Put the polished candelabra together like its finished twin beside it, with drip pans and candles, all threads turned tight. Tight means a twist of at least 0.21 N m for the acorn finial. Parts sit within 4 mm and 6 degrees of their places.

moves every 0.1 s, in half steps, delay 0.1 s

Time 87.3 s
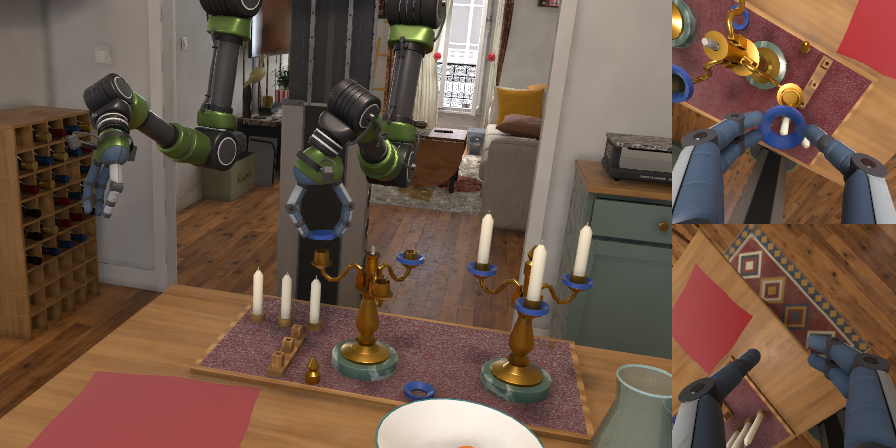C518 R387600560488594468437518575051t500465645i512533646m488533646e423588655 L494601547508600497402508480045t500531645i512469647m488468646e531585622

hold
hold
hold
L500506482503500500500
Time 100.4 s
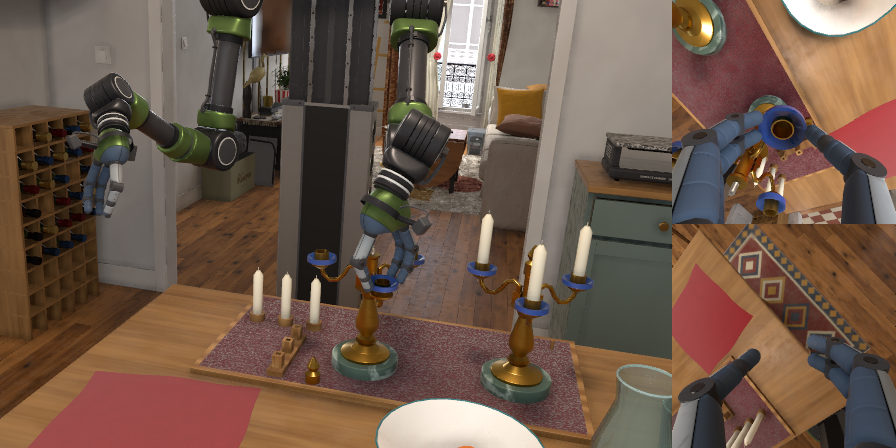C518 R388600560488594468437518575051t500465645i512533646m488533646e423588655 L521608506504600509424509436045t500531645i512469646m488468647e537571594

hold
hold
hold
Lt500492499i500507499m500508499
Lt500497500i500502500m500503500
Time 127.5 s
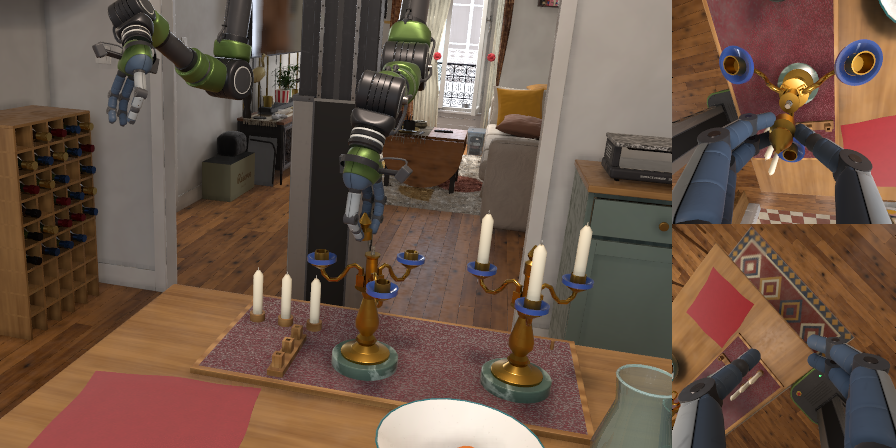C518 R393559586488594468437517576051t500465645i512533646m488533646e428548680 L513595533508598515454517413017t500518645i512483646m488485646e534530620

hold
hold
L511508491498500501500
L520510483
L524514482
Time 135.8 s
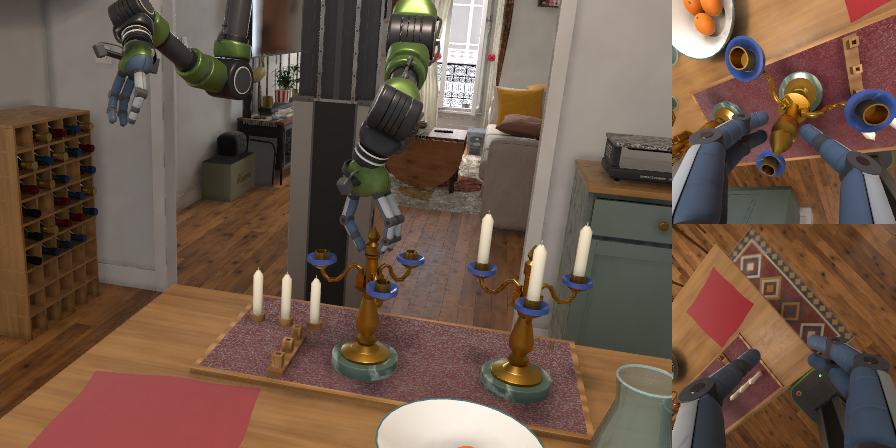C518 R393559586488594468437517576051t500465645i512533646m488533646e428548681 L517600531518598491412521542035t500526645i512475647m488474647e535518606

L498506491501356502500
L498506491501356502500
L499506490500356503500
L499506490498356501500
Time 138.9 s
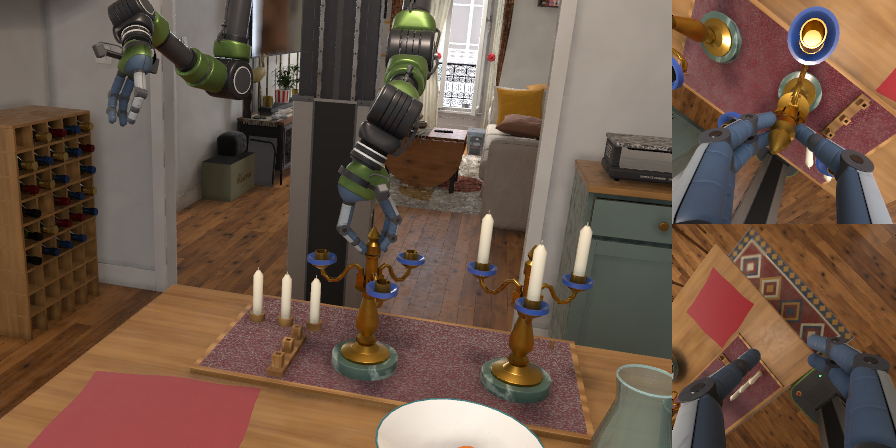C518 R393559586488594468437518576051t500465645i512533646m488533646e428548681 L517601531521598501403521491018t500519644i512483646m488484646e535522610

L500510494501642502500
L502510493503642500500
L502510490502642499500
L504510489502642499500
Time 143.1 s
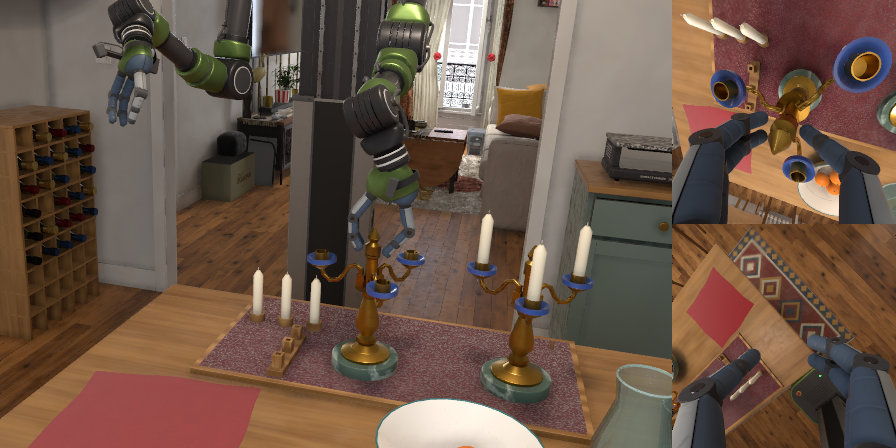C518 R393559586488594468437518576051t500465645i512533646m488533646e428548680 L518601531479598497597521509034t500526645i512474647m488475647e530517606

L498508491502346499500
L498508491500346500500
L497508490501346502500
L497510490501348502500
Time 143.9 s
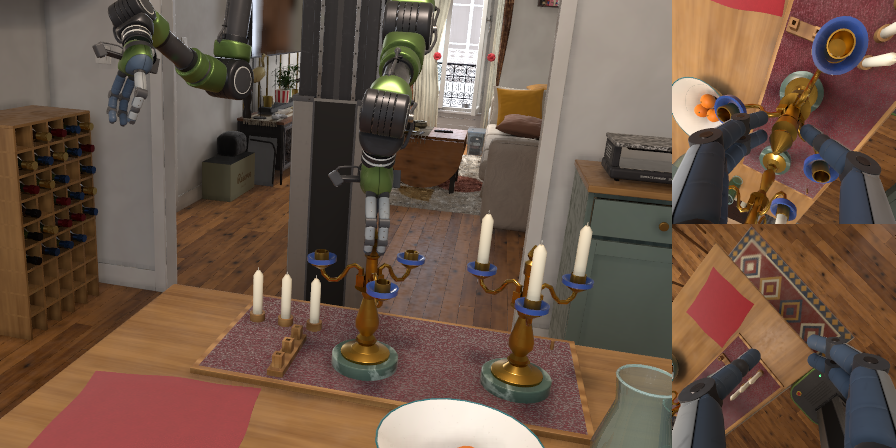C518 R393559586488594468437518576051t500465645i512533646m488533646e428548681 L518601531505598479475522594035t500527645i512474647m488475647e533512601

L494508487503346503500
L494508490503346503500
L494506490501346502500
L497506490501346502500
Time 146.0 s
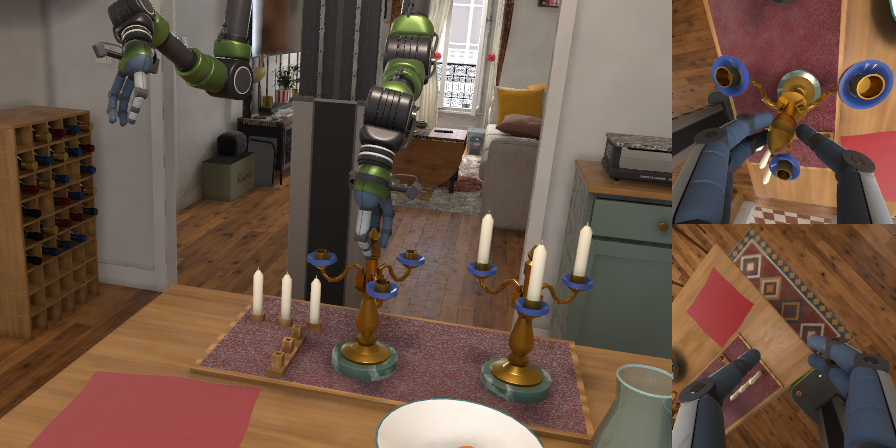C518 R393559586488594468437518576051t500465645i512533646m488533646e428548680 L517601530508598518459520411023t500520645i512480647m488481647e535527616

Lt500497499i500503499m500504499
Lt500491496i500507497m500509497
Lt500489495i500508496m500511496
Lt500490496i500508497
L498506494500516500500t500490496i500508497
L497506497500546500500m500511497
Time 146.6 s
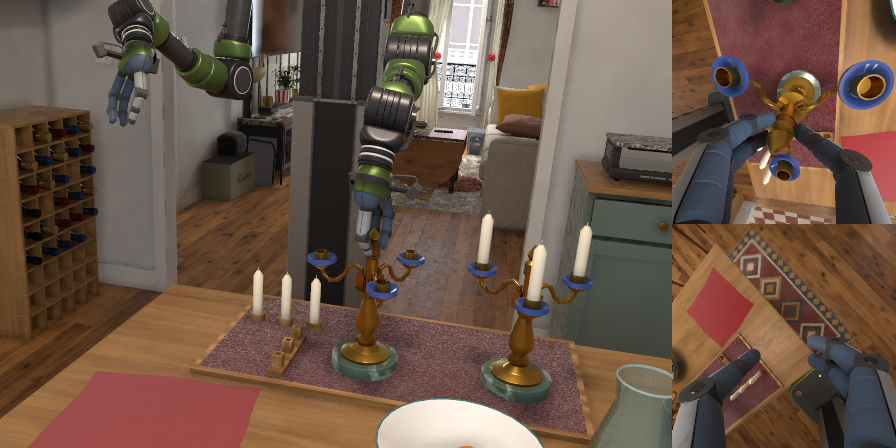C518 R393559586488594468437517576051t500465645i512533646m488533646e428548680 L518601530508598518457520412019t500518645i512482646m488482647e535527616

L497506497502580499500
L496506498502610499500
L496508498500628500500t500488496i500508498
L497508497500638500500t500486495i500509497m500511496
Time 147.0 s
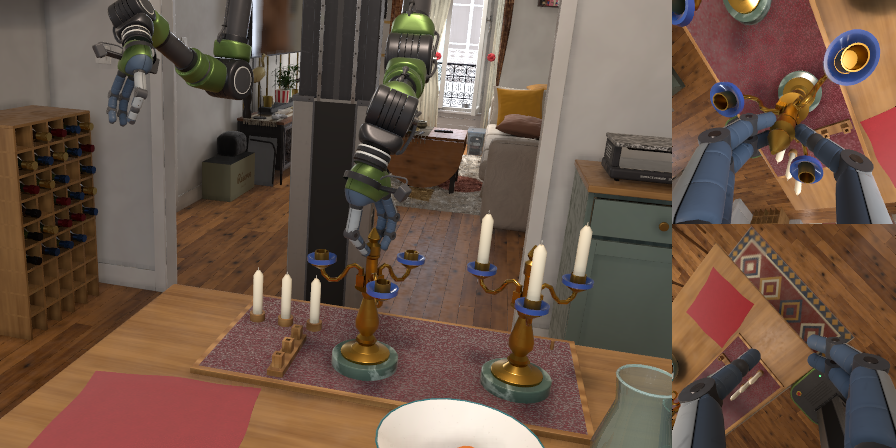C518 R393559586488594468437517576051t500465645i512533646m488533646e428548681 L517601531518598511419521446019t500519645i512483646m488483647e535525614

L497508497501642502500t500485495i500510497m500512496
L499508496501644502500t500484494m500513495
L499510496501644502500
L500510494501642502500
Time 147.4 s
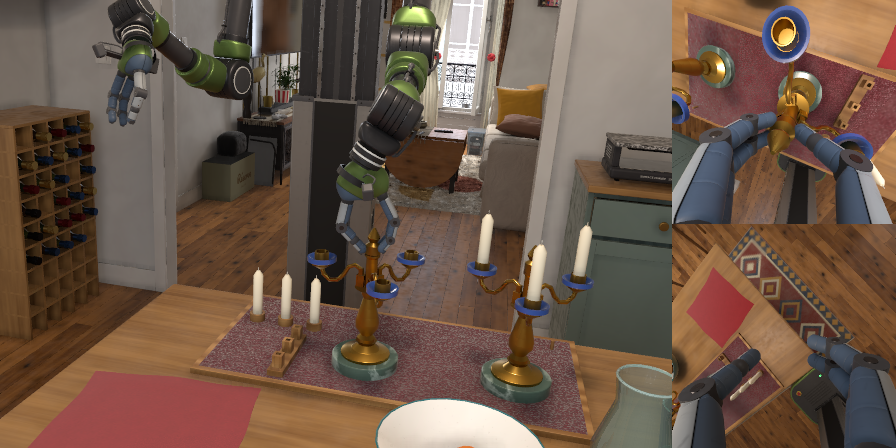C518 R393559586488594468437518576051t500465645i512533646m488533646e428548681 L517601531520598495404521521018t500519645i512484646m488483646e535520609

L502510493503642500500
L504510492502642499500
L504510489502642499500
L505510488502642499500
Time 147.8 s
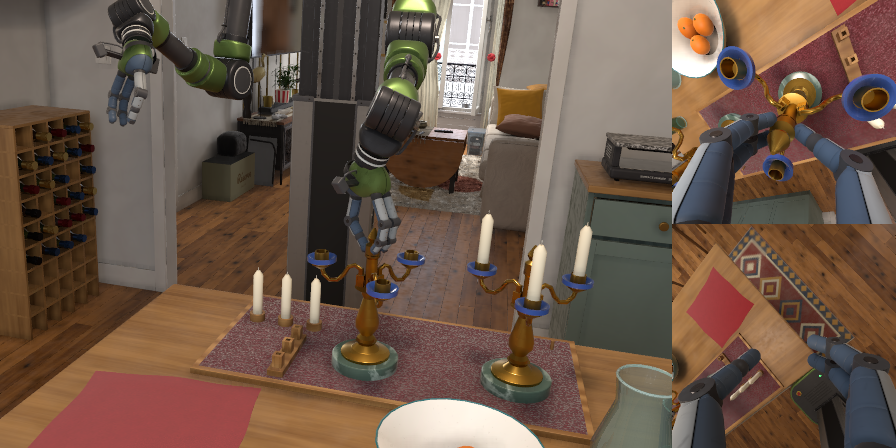C518 R393559586488594468437518576051t500465645i512533646m488533646e428548680 L517601532510598481449521583018t500519645i512484646m488483646e533514603

L504510486502642499500
L505510485500644497500
L504510483502644496500
L504510483502642496500
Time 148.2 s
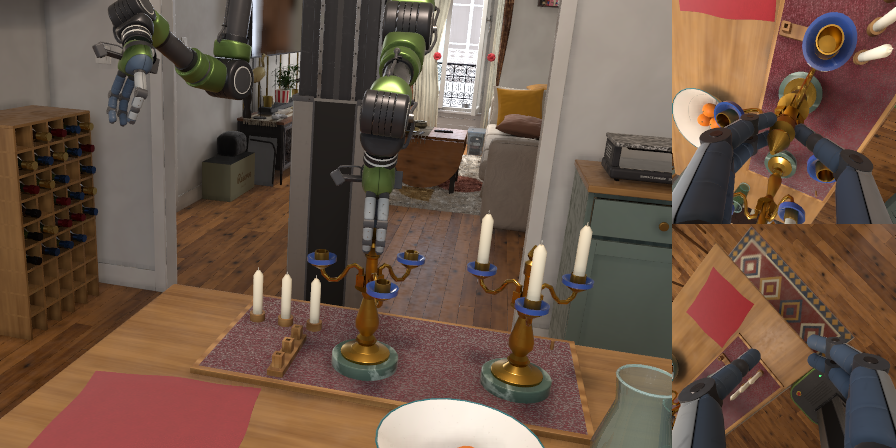C518 R393559586488594468437518575051t500465645i512533646m488533646e428548680 L518601532496598479515522596018t500519645i512484646m488483646e532510601

L504510483502642496500
L503510482500642497500
L503508482499644496500
L501508483499644496500
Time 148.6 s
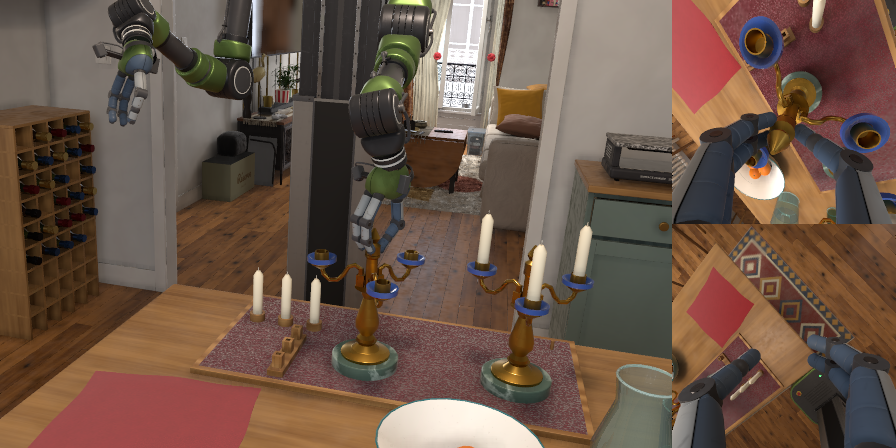C518 R393559586488594468437518575051t500465645i512533646m488533646e428548680 L518601532481598490585521548018t500519645i512484646m488483646e530514604

L501508483499644496500
L500508484499642498500
L498506486499642498500
L497506487499642498500
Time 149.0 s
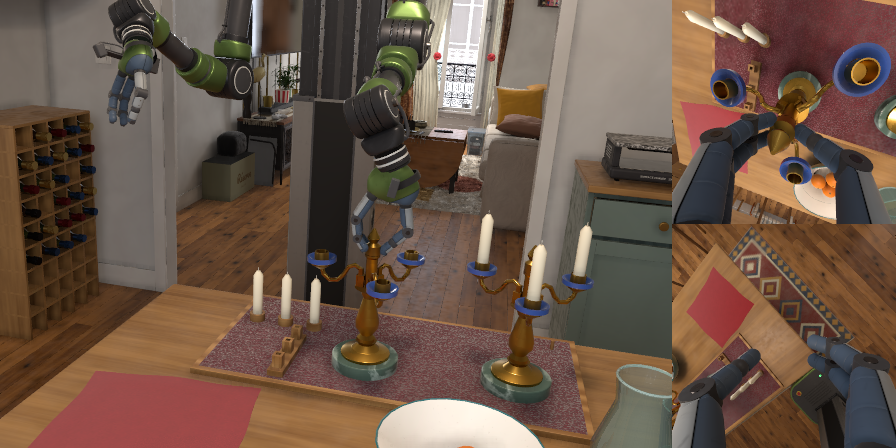C518 R393559586488594468437517576051t500465645i512533646m488533646e428548680 L518601531480598507594521472018t500519645i512484646m488483646e531521610

L497506487499642498500
L495506488497644500500
L494506490497636500500
L495506491497622500500
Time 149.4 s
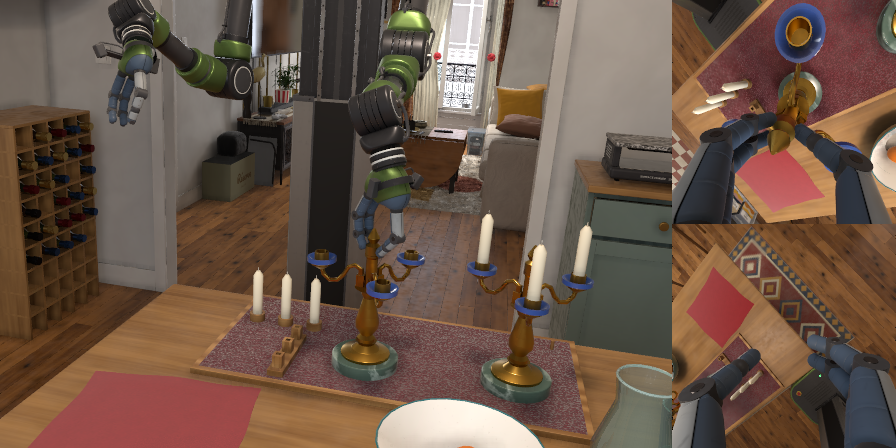C518 R393559586488594468437517576051t500465645i512533646m488533646e428548680 L518601531491598519545521413018t500519645i512484646m488483646e532525614

L495506491497594500500
L496506493498556501500
L496506493498526501500
Lt500490497i500506498m500509497
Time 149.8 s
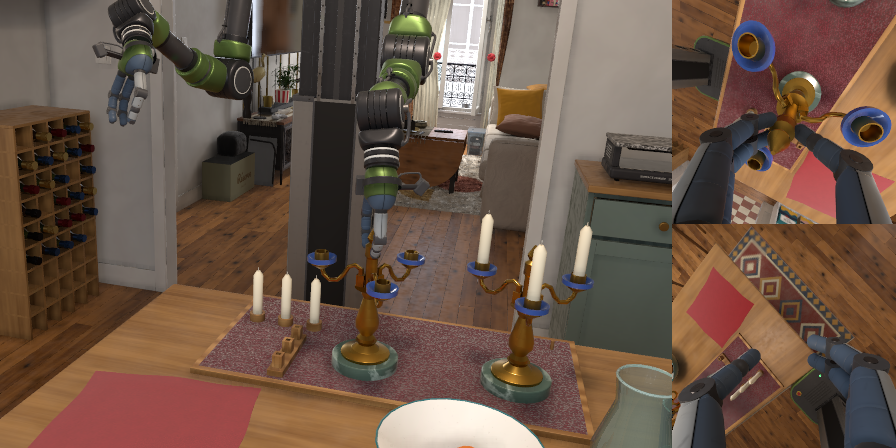C518 R393559586488594468437518576051t500465645i512533646m488533646e428548681 L518601530499598520507520402018t500518645i512484646m488483646e533527616

hold
Lm500510497
L499506493t500492498i500505498m500508498
Lt500497499i500502499m500503499
Lt500501500i500499500m500499500
Lt500502500i500498500m500498500
L498506494500496500500t500503500i500497500m500497500
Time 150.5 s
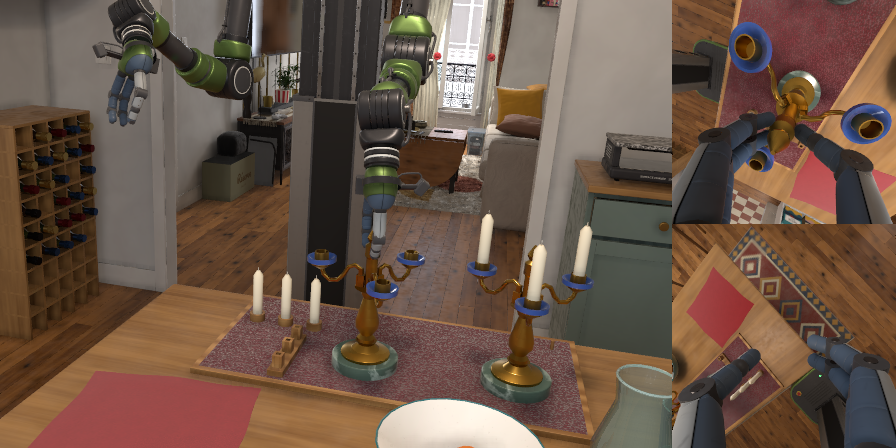C518 R393559586488594468437517576051t500465645i512533646m488533646e428548680 L518601530499598520506520402022t500520645i512481647m488480647e534527616

L499506493500478500500t500504500i500496500m500496500
L500506494500452500500t500506500i500493500m500495500
L502506496502416499500t500504500i500495500
L503506495502384499500
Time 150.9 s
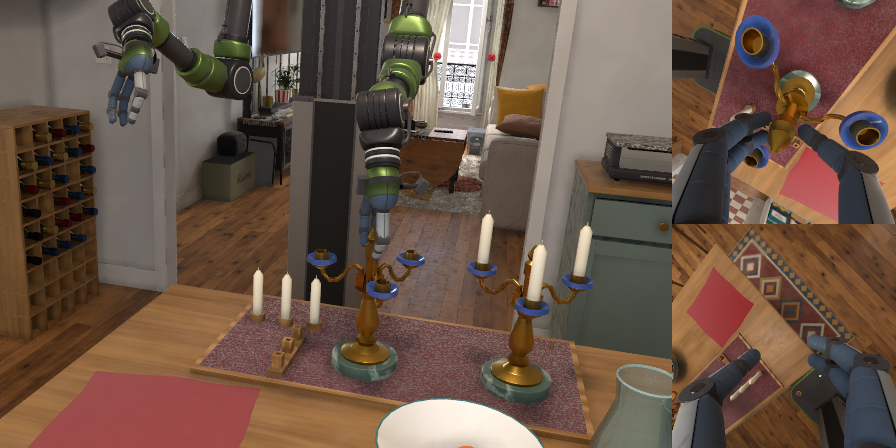C518 R393559586488594468437517576051t500465645i512533646m488533646e428548680 L518601531494598519528520406033t500526645i512475647m488476647e533527616

L502504493500364500500
L504504492499356498500
L504506492499354498500
L502508490499352498500
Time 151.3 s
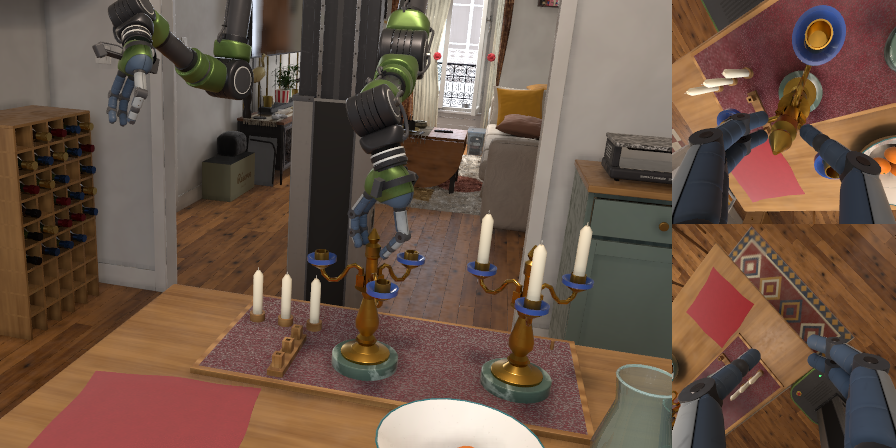C518 R393559586488594468437518576051t500465645i512533646m488533646e428548680 L518601531482598510586521453034t500526645i512475647m488475647e531523612

L502508493499352498500
L499508493499352498500
L499508493500354500500
L498508491500354500500
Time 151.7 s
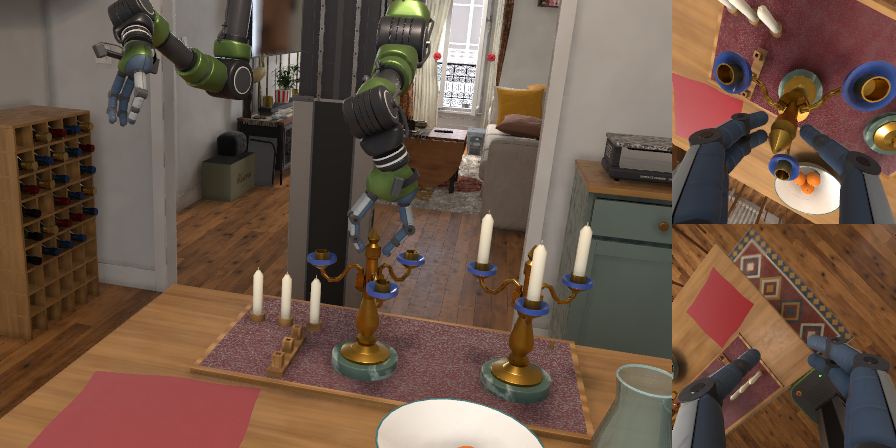C518 R393559586488594468437518576051t500465645i512533646m488533646e428548681 L518601531480598492592521532034t500526645i512475647m488475647e530516606

L498508491501354502500
L497508490503354500500
L497510490503354500500
L495510488503352500500
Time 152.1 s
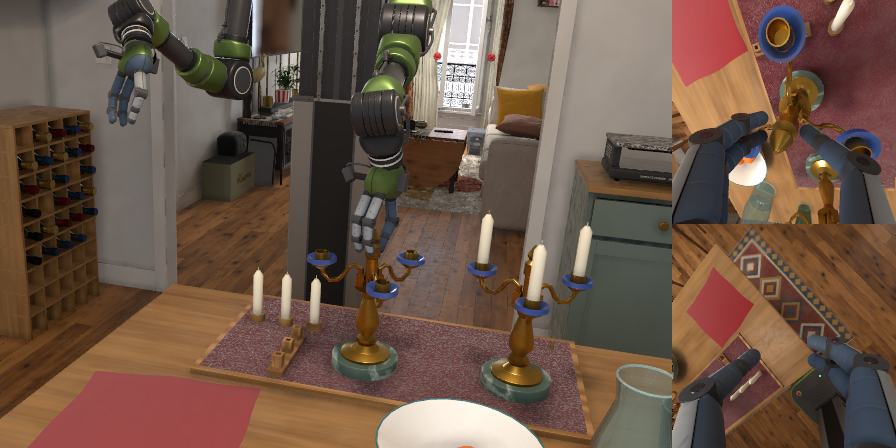C518 R393559586488594468437518576051t500465645i512533646m488533646e428548681 L518601531492598480538522590034t500526645i512475647m488475647e531510601

L495510488501352502500
L495510488503352503500
L495510488503354503500
L494508487503356503500
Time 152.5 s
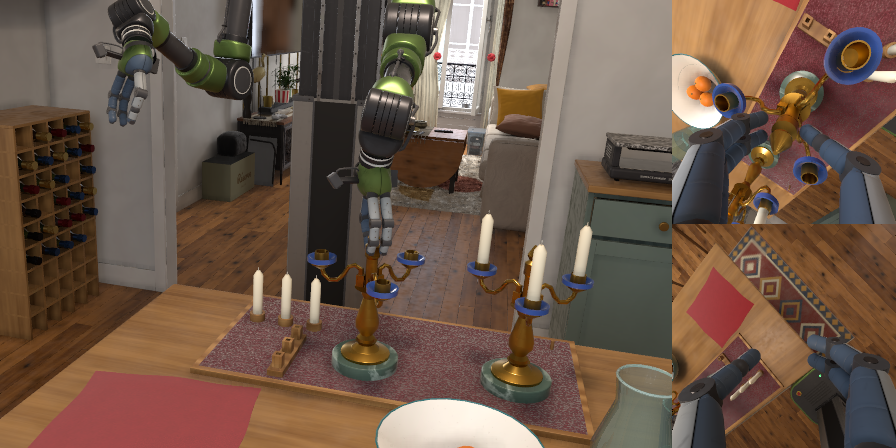C518 R393559586488594468437518576051t500465645i512533646m488533646e428548681 L518601531509598480459522589034t500526645i512475647m488475647e533512602

L494508490503362503500
L494508490503376503500
L495508491501414502500
L497508490501454502500
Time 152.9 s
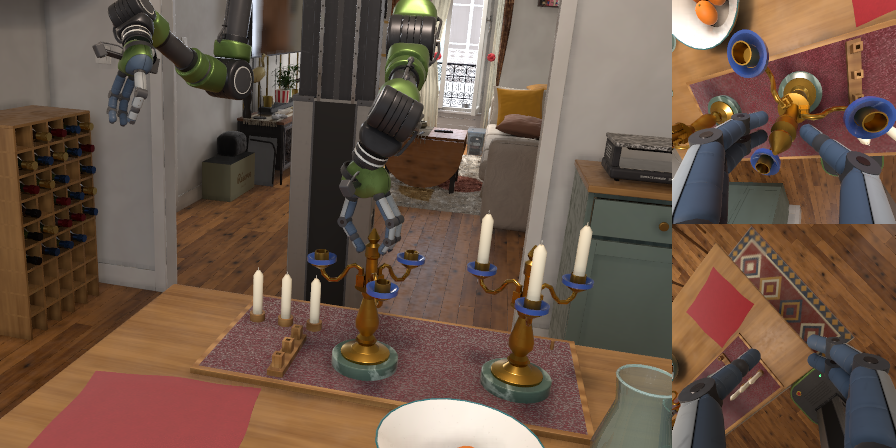C518 R393559586488594468437517576051t500465645i512533646m488533646e428548681 L517601531518598491411520541034t500526645i512475647m488475647e535518606

hold
L499508490
hold
hold
Lt500496501i500505500m500506500
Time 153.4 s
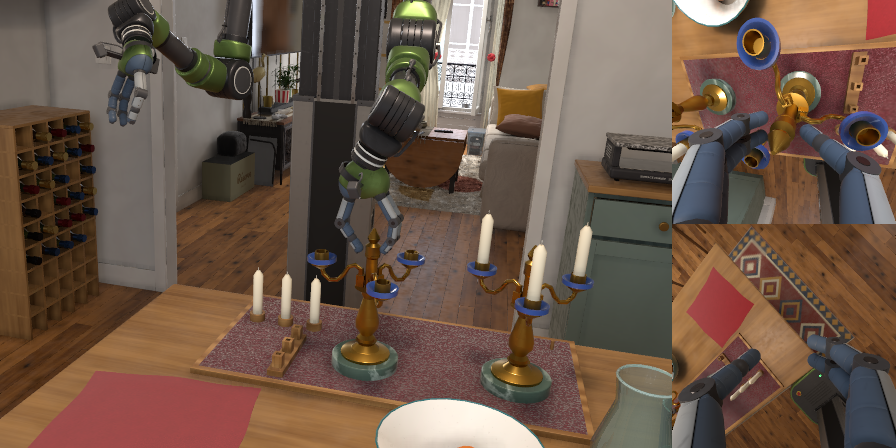C518 R393559586488594468437517576051t500465645i512533646m488533646e428548680 L517601531519598493408520534034t500526645i512475647m488475647e535518607

hold
Lt500496500i500505500m500506499
Lt500494500i500505500m500506500
Lt500494500i500505500m500506500
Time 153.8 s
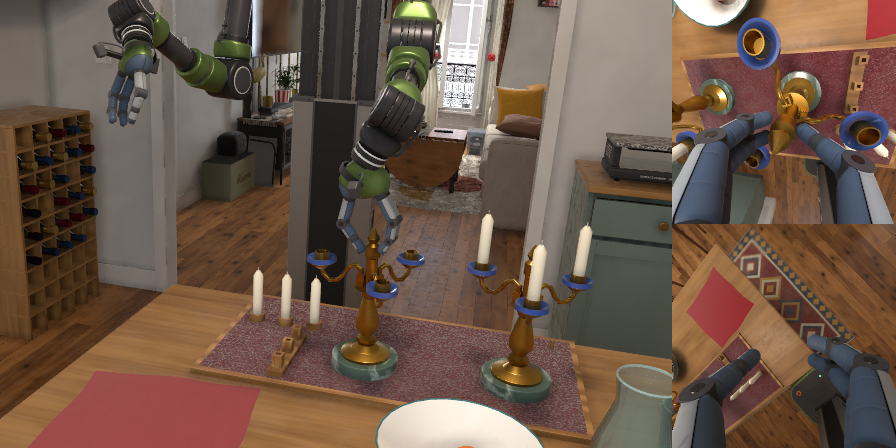C518 R393559586488594468437518576051t500465645i512533646m488533646e428548681 L517601531519598493408520534024t500521646i512480647m488481647e535519607

Lt500495500i500505500m500501500
Lt500500499i500505500
Lt500493497i500504498m500507497
Lt500483494i500511496m500515495
Lt500480492i500513494m500517494
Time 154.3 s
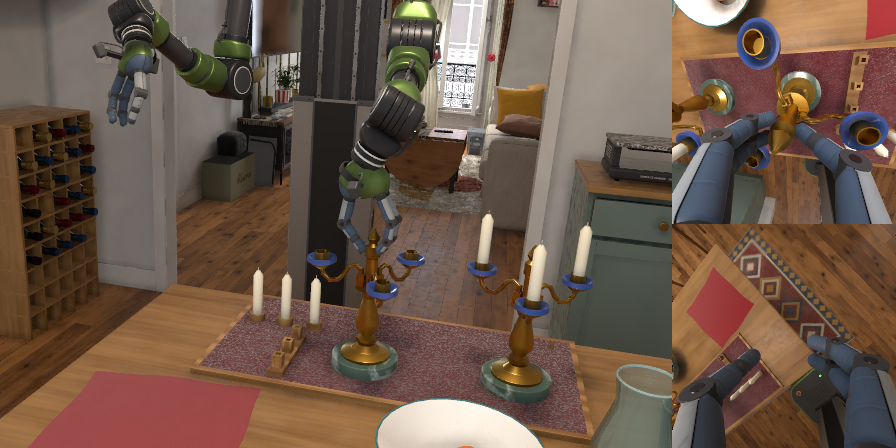C518 R393559586488594468437517576051t500465645i512533646m488533646e428548681 L517601531519598493408520534019t500519645i512483647m488482647e535519607

L499506490500514500500
L501506492500540500500t500480491i500515494m500517493
L502506493499570498500
L502506493499594498500t500479491i500516494m500518493
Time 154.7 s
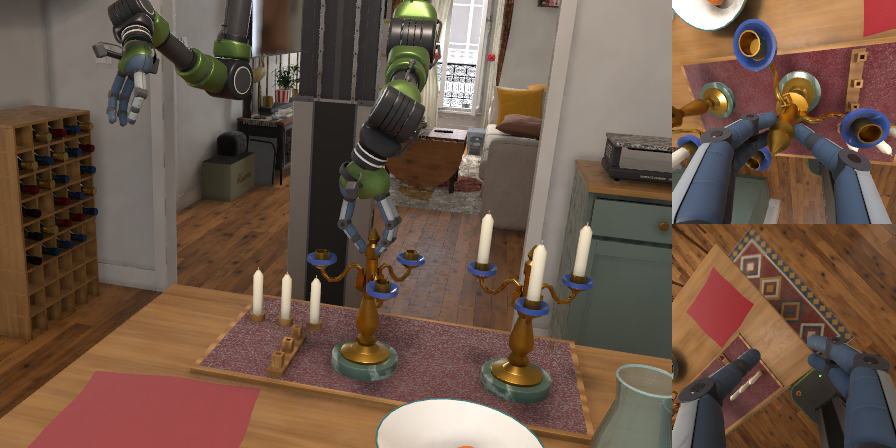C518 R393559586488594468437518576051t500465645i512533646m488533646e428548681 L517601531518598491411520541017t500518645i512484646m488483647e535518606

L504506492499610498500t500477489i500517493m500520492
L504506492502618499500t500476488i500518492
L504506489502622499500
L504506489502622499500
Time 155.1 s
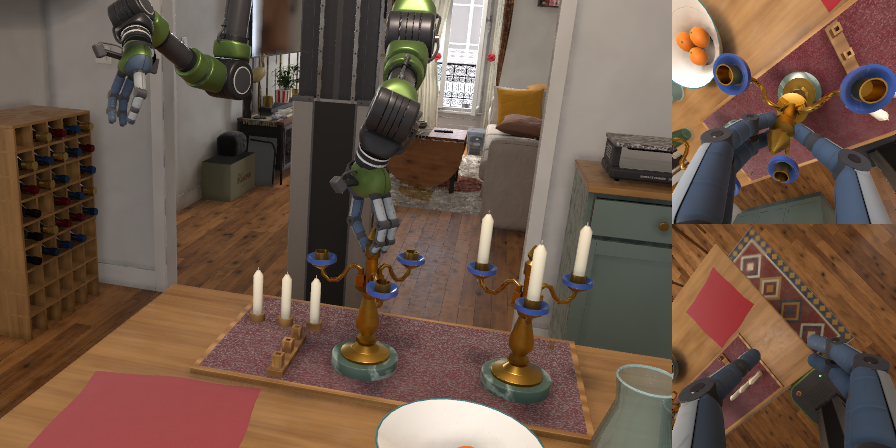C518 R393559586488594468437518576051t500465645i512533646m488533646e428548681 L517601532509598481455521587016t500517645i512484646m488484647e533513602

L504508486500622497500
L504508486500622497500
L504510483500624497500
L504512483500624497500
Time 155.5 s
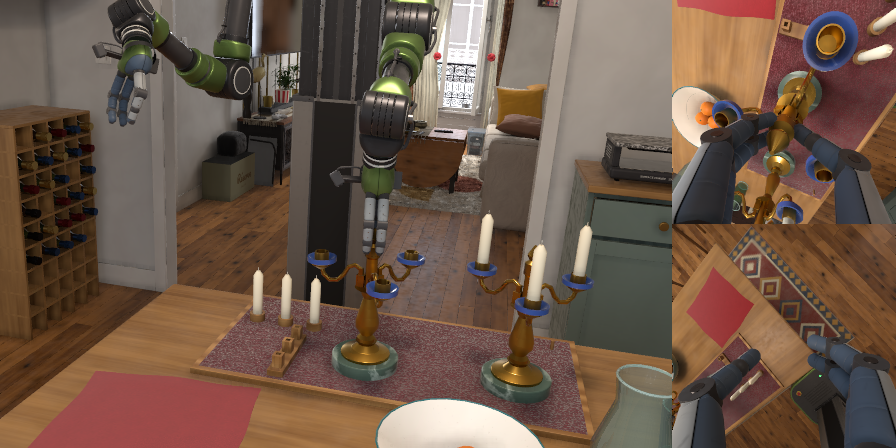C518 R393559586488594468437518576051t500465645i512533646m488533646e428548681 L518601532495598479520521596016t500517644i512484646m488483647e531510601

L504512483500622497500t500482493i500515494m500517494
L503514482500622497500m500517493
L501514483502622499500t500479491i500517493m500519492
L501514483502622499500t500477489i500519492m500521491
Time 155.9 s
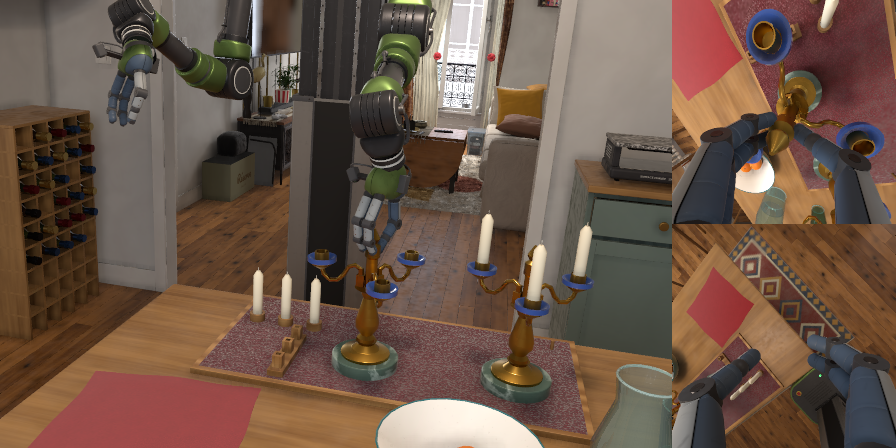C518 R393559586488594468437518575051t500465645i512533646m488533646e428548681 L518601532484598487577521560016t500517645i512484646m488484647e530513603

L501512483502622499500
L500512484500622497500
L500512487499616498500i500519491
L498510488499606498500
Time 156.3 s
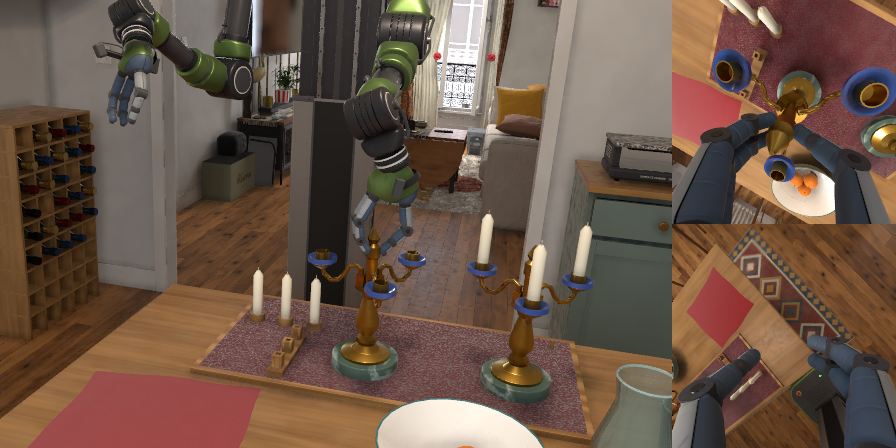C518 R393559586488594468437518575051t500465645i512533646m488533646e428548680 L519601531480598501598520498016t500517644i512484646m488484646e530518608

L499510490500582500500
L498510491500550500500
hold
Lt500478490i500521490
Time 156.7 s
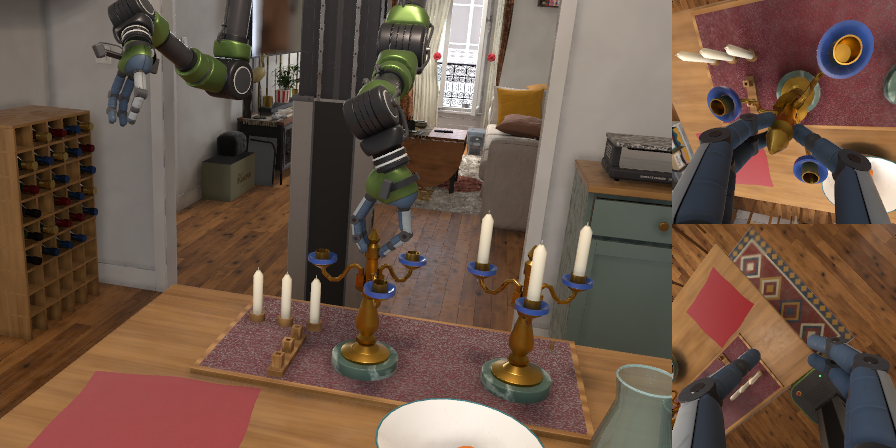C518 R393559586488594468437517576051t500465645i512533646m488533646e428548680 L519601531482598509589520458016t500516644i512483646m488484646e531522611

hold
hold
L499510496500514500500
L498510494500526500500
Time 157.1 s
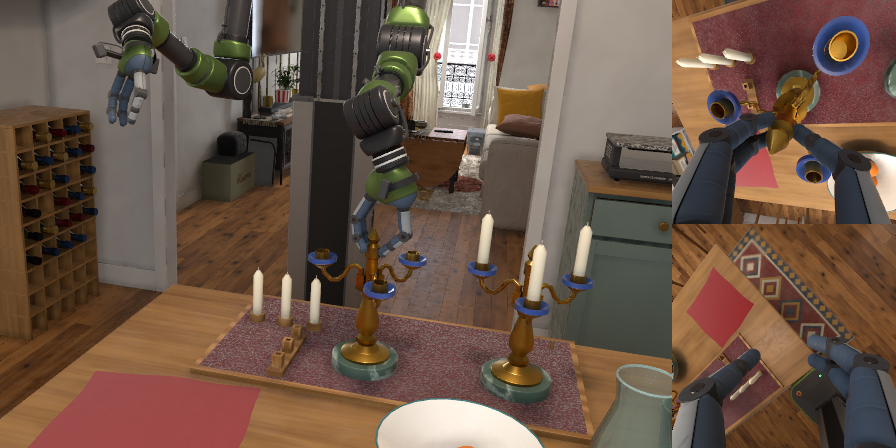C518 R393559586488594468437518576051t500465645i512533646m488533646e428548681 L519601531483598509588519456016t500516644i512483646m488484646e531522611

L498510494501534502500
L499510496501536502500
L499510496501528502500
hold
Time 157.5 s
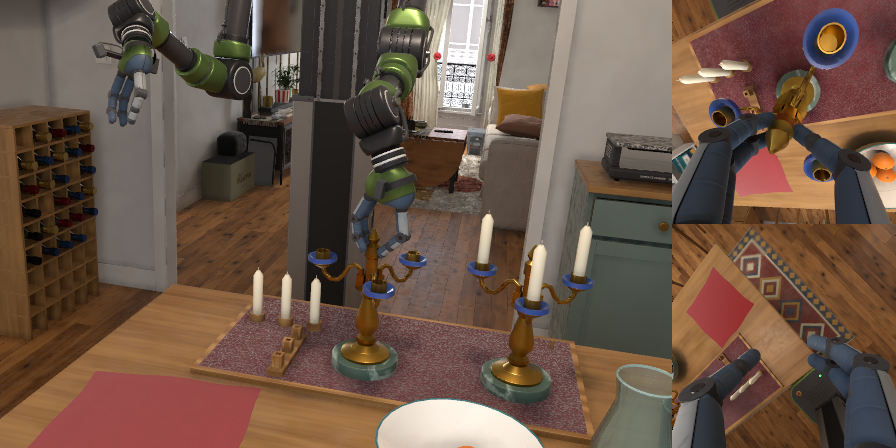C518 R393559586488594468437518576051t500465645i512533646m488533646e428548681 L519601531485598512579519441016t500516644i512482646m488484646e531523613

hold
hold
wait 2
Lt500489496i500512496m500510497
Lt500501500i500501500m500501500
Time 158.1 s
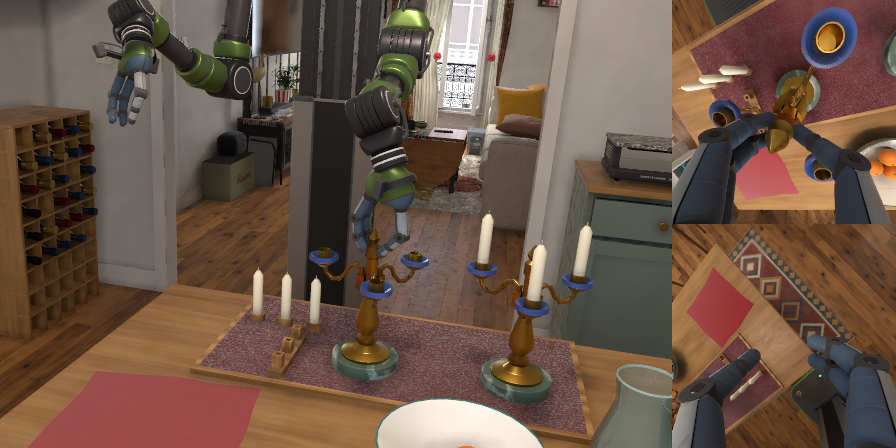C518 R393559586488594468437518576051t500465645i512533646m488533646e428548681 L519601531485598512577519440016t500517644i512482646m488484646e531524613

Lt500501500i500499500m500499500
L500506494t500502500i500498500m500497500
L500488497t500503500i500497500m500496500
L500464497t500507500i500494499m500491500
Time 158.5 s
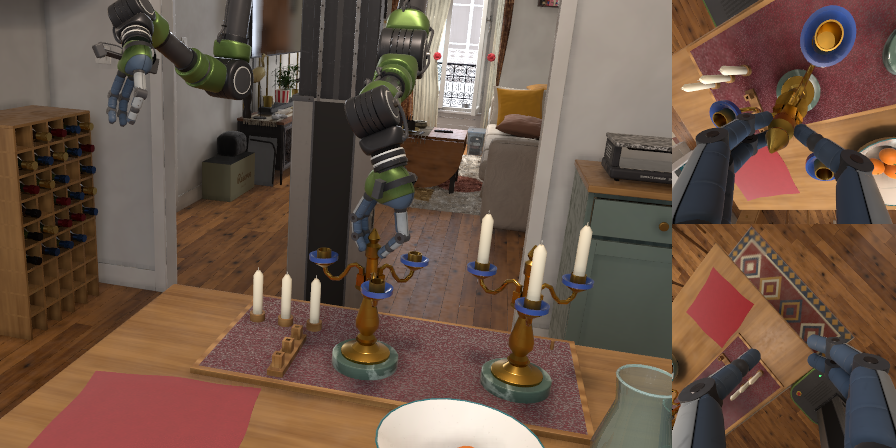C518 R393559586488594468437517576051t500465645i512533646m488533646e428548681 L519601531485598512577520439023t500520645i512479647m488481647e531524613

L499442496t500508500i500494499m500491499
L493432498497502500500t500505501i500496500m500494500
L477434509494502500500
R499504496 L457442523490506501500
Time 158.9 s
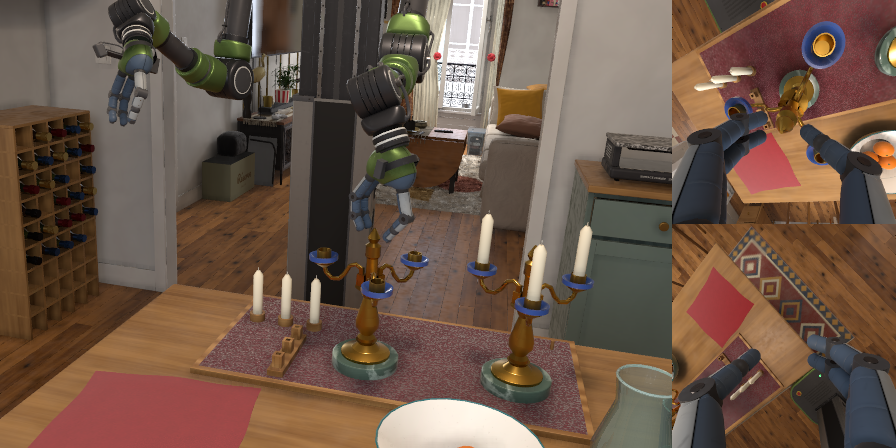C518 R393559586488594468437517576051t500465645i512533646m488533646e428548681 L518590532485598511576519438036t500527645i512473647m488473646e532527617

L430468541483508501500
L410498558479510503500m500501500
L399524570476510502500t500501500
L397540574474512501500
